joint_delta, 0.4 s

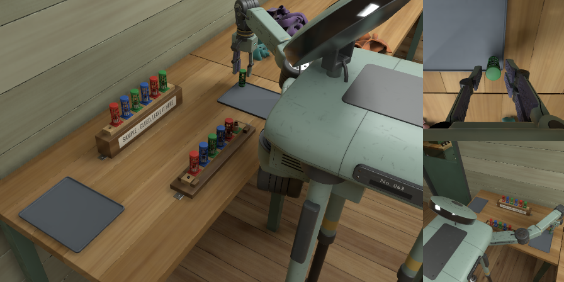R joints 76 102 -86 45 -85 101 -120, 636 -538 74, 0 0 -100, 100 0 0, 42. Torso joints 552. Base. Camera -26 730 882, 41 -65 -63, -84 -54 1

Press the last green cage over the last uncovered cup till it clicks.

R505493499511498493505500 B500500500
